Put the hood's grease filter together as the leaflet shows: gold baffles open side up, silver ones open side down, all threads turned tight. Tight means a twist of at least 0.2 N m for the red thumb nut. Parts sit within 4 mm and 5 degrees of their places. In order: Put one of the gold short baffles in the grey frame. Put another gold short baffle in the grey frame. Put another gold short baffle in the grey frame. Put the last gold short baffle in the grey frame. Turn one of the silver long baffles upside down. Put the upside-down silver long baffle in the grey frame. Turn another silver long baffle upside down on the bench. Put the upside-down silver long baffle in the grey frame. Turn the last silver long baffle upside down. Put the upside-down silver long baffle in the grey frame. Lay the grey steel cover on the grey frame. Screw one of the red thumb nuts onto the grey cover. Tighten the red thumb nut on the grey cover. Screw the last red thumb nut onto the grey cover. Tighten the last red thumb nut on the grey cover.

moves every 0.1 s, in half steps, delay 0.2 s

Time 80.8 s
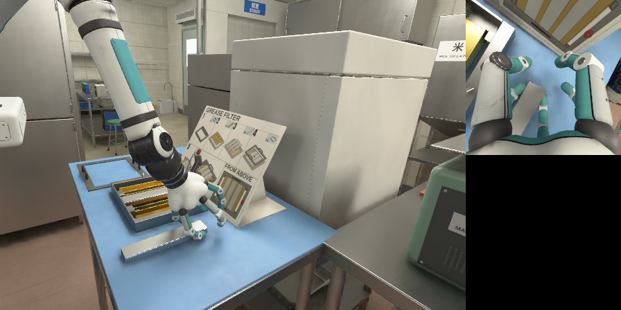C518 R484591399544585531533517407072t500456647i542486646m526535647r474536647l458487647e410448389

R501492502r495502499l495501499
R501492502r497502500l497500500
R500494503i501500500
R501494502r501502500l499499500
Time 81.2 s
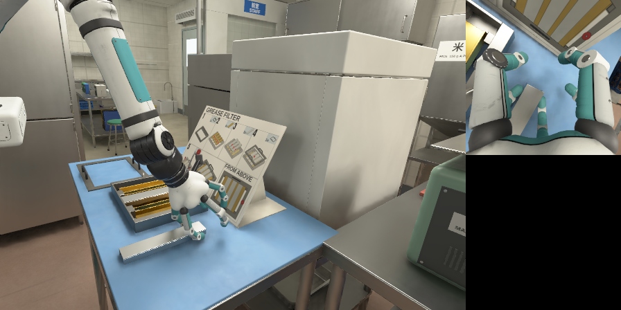C518 R484590399544585531533517407088t500447647i549484646m531542647r467539646l450488646e410447389

R500494500r503502500l501497500
Rl501496500
R497496500
hold
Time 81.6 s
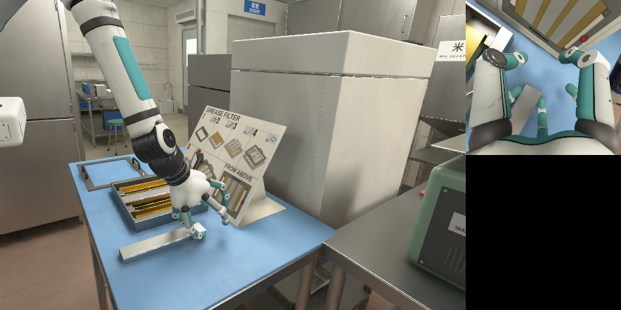C518 R485589400544585531533517407090t500447647i550484646m531543647r467542646l448486646e409447389

hold
R496486498
R489476493
R456478472503498497500
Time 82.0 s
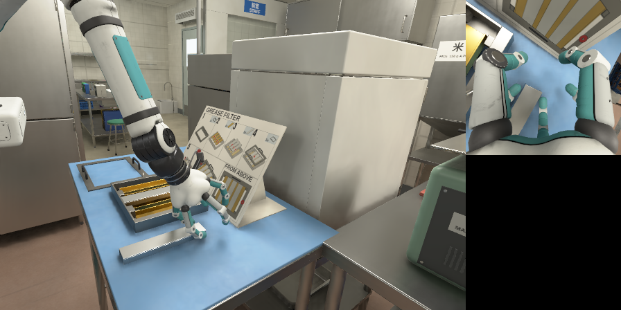C518 R485589400544585531533517407090t500447647i550484646m531543647r468543646l449484646e409447389

R425490451505496493500
R417500445505498493500
R430510454505500493500
R457520474
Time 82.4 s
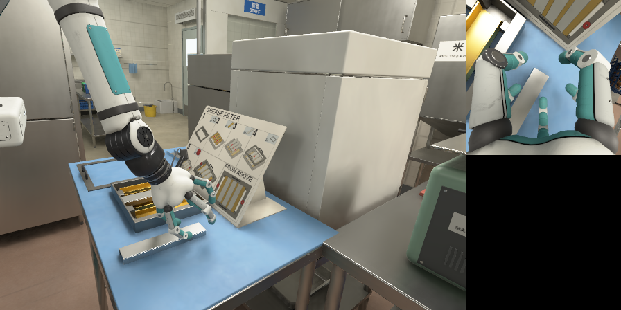C518 R474586392546583533535518408090t500447647i550484646m531543647r468543646l449483646e405442385

R483522489
R495514497
R497504500
hold
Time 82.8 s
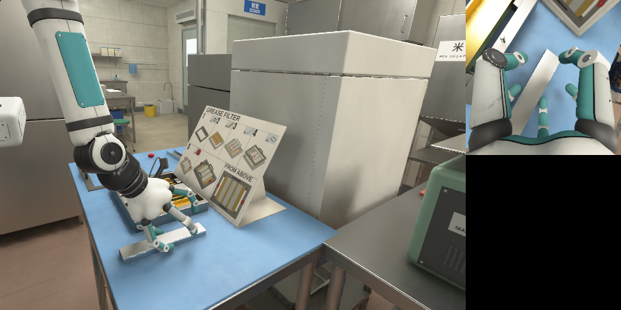C518 R467590387548581535535518408090t500447647i550484646m531543647r468543646l449483646e403443378

hold
R497498500t500504500i497501500m498497500r502498500l503501500
R496500498t500505500i495502500m496494500r504495500l506502500
R496502498t500505500m497496500r504496500l509503500
R494502500t500505500i495501500m497496500r503496500l504501500
R493500498t500505500i495501500m497496500r503496500l504501500
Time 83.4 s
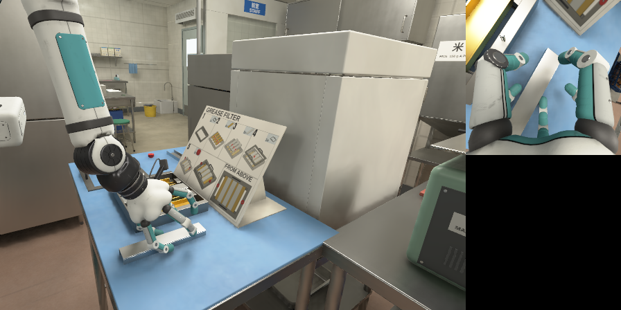C518 R467590387547581534535518408082t500451647i547485646m529540647r471540646l453485646e404444378

R495500497t500504500i496501500l503501500
Rt500502499m498498499
Rt500502499i497501499m498497499r502497499l504502499
Rt500504499i495502499m497496499r503495499l506503499
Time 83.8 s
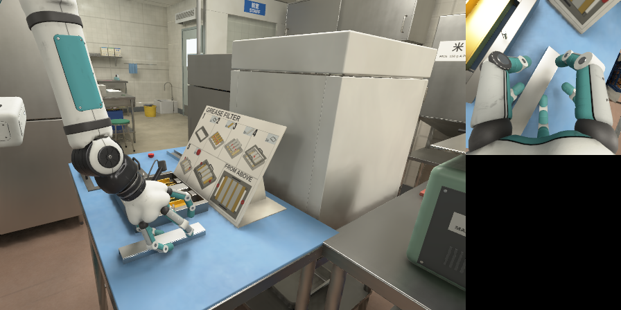C518 R466591387547581534535518408073t500456647i542486646m526536647r473537646l457485646e404444377

Rl506503499
hold
Rt500498501i503499501m502502501r499498501l498502501
Rt500497501
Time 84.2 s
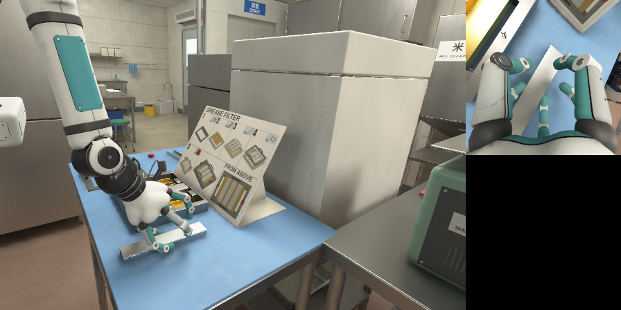C518 R466591386547581534535518408066t500460646i538488646m523532646r476536646l461485646e404444377

Ri503499501r498498501
R497496500r499497500l499502500
R497486500
R497474503l500503500
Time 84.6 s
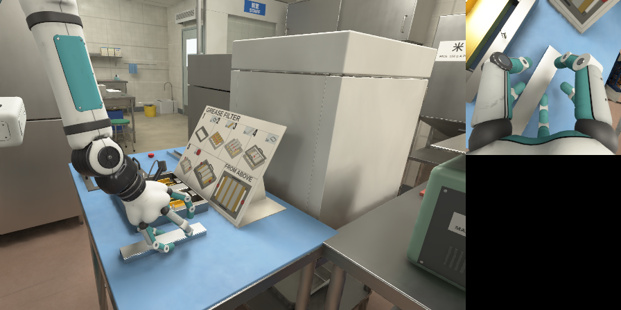C518 R466591386547581534535518408070t500457646i540487647m525534646r475537647l459485647e404444377

R497466505r500496499l501503499
R494458515502502499500
R485446547503502497500l502503499
R475436582504502499500r500496498l503503499
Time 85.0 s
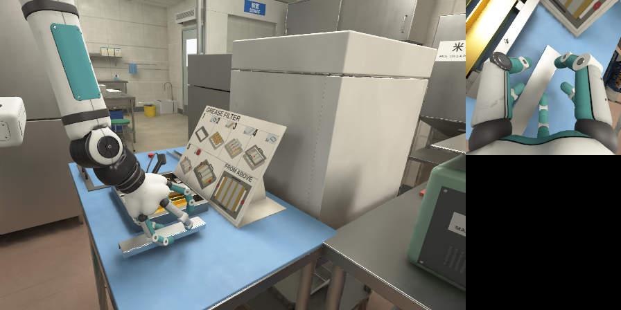C518 R466584388548581534535519408070t500457647i541487647m525534647r474536647l457486647e400439380

R468442605506502500500
R465458613507500502500l504504499
R465486616508498506500r500496499
R470510610508496509500l504504499
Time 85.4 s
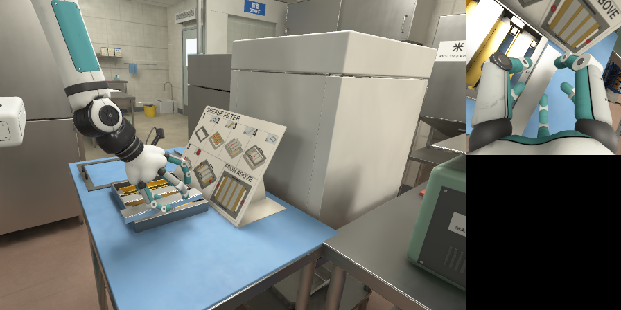C518 R461574405549580536533521408070t500457647i541487647m525534647r475536646l457486647e393431389

R478530582506496508500r500495500l504504499
R485538547504498505500
R493526519l504504499
Rl504504499
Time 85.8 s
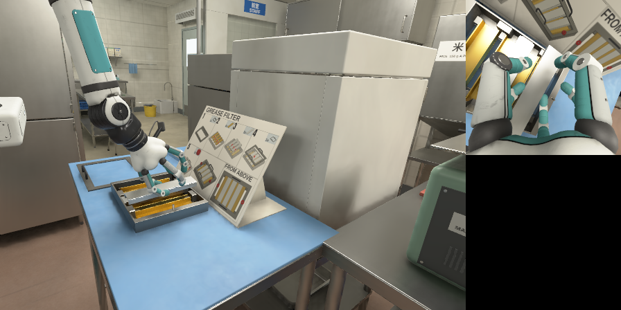C518 R455578426543581540534527410070t500457647i541487647m525534647r475536647l458486647e395431401

Rr500494499
Rl504504499
Rl504505499
R499500498501498502500
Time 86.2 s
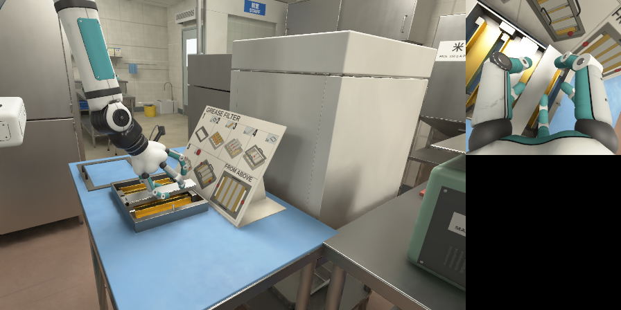C518 R454579427543580541534528410070t500457647i541487647m525534647r475536647l459486647e396432402

R502502499501498504500l504505499
R503506497499500508500r500493499
R500512497l504505499
R499518498500500503500
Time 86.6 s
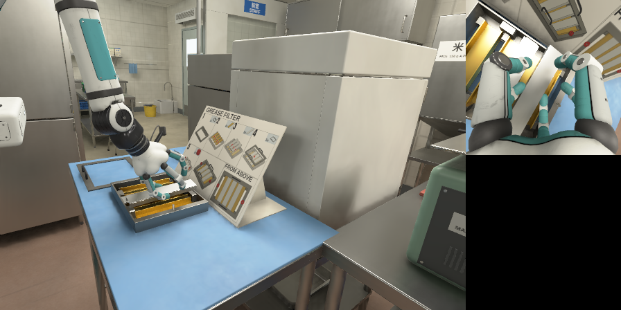C518 R455580427541581542534529410070t500457647i541487647m525534647r475536647l459486647e397432401

R499520498
R499520498l504506499
R497516500r500493499
R497512500
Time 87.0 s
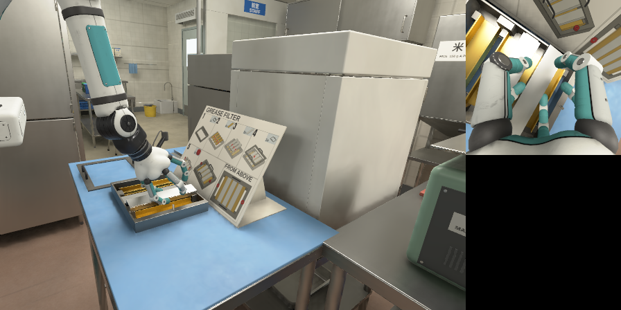C518 R455585427539582541533529410070t500457647i541487647m525534647r475535647l459486647e401436401

hold
Rr500492498
hold
hold
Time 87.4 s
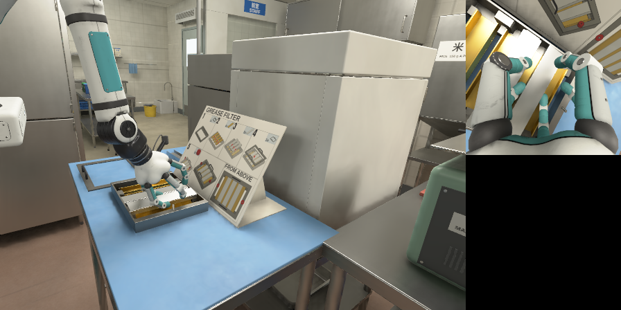C518 R455586427539582541533529410070t500457647i541487647m525534647r475535647l459486647e402437401

Rl504507499
Rt500498500i502499500m501502500r498494499l502506499
Rt500495500i505498500m503505500r495497499l498505499
R500496500t500492500i508497500m505507500r492501499l494504499
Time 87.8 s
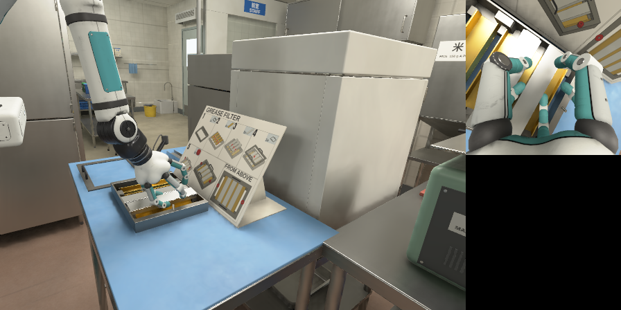C518 R455586427539582541533529410070t500457647i541487647m525534647r475535646l459486647e402437401

R501496502t500492500i508498500m505507500r492503499l492503499
R501494502r493504499l493502499
R500494500i503499500r495503500l494501499
R501492502r497503500l496499499
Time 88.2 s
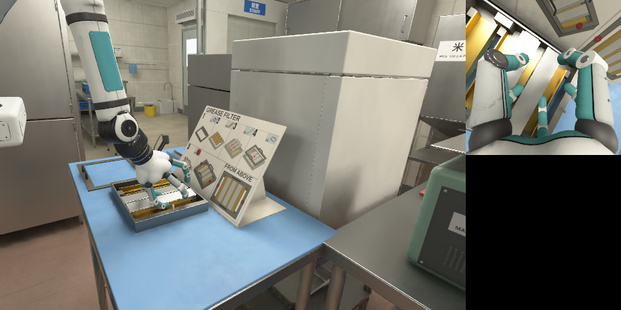C518 R455586427539582541533529410085t500449647i548484647m530541647r469539646l452487646e402437402

R501492502l497499500
R500492500r501502501l500497501
R499494498r503501501l502497501
Rr504501501l502497501
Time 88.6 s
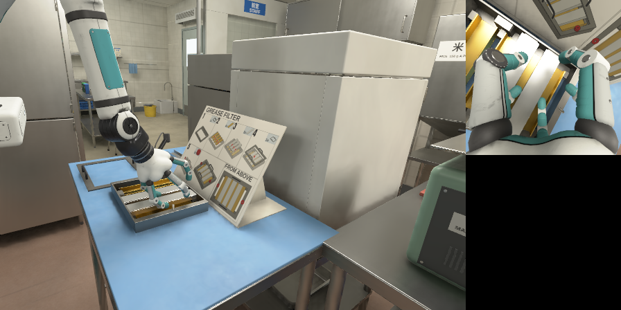C518 R456585428539582541533529410091t500447647i550484647m531543647r465542646l447487646e401436402

hold
Rl501499500
R500496500
R499484498
R497470500500498500500
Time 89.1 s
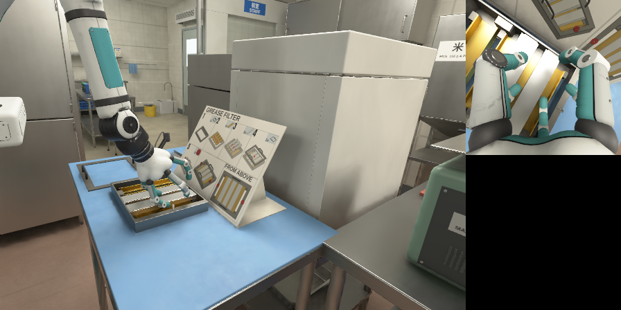C518 R456584428539582541533529410090t500447647i550484647m531543647r469543647l449484647e401436402

R489462509500496500500
R478462524503490500500
R454470554505478503500
R433476582507468505500
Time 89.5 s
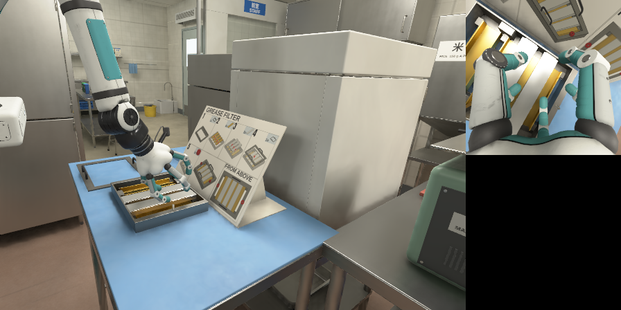C518 R455579428539582542534529411090t500447647i550484647m531543647r469543647l450483647e396432402

R422482597510462505500
R425482600510458505500
R430484603508456504500
R436486607508454504500
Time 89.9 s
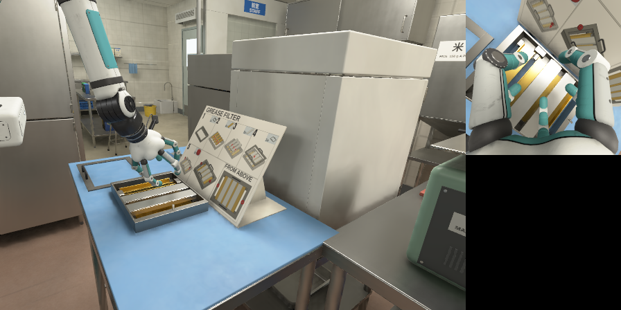C518 R441574447524581554554535423090t500447647i550484647m531543647r469543647l450483647e390427410

R444490610510452502500
R452492614510450502500
R459494619508450501500
R464496622507450499500
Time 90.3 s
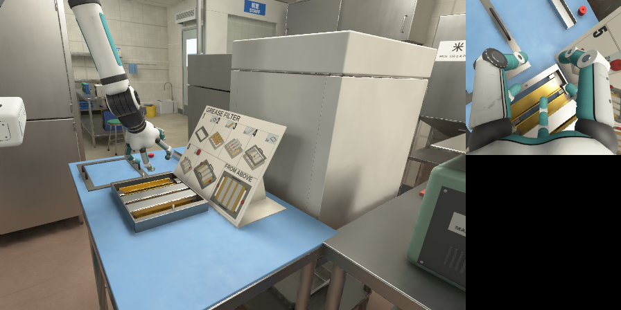C518 R429571467506578562573539444090t500447647i550484647m531543647r469543647l450483647e389428417

R470496625507450496500
R474498624509452495500
R481500626508454494500
R488502625508454494500
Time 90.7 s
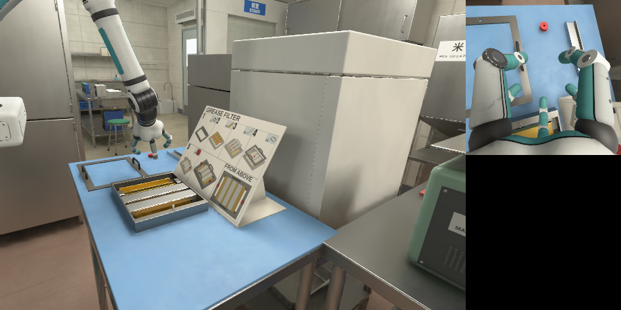C518 R419571497481575563589540480090t500447647i550484647m531543647r469543647l450483647e390434434

R497504626508458491500
R507506625508460488500
R512508626507462486500
R517512625508466485500
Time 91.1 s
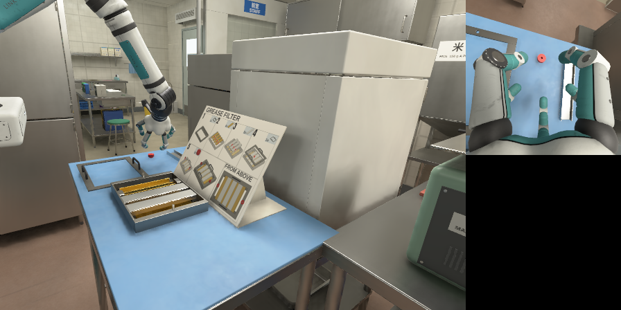C518 R417572524465574557593534512090t500447647i550484647m531543647r469543647l450483647e392446449

R517516614508470485500
R516522596507476486500
R509530560505486490500
R505534525503494495500
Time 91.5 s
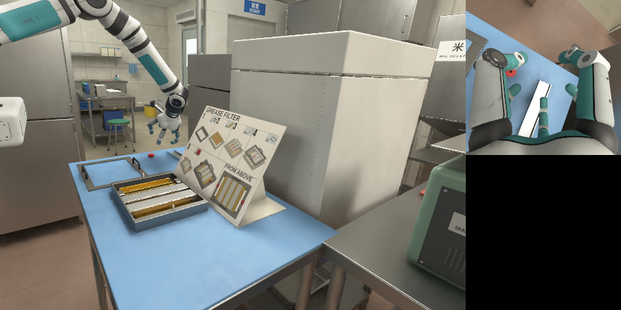C518 R419575547460576551591525534090t500447647i550484647m531543647r469543647l450483647e393458460

R503522503
hold
hold
hold
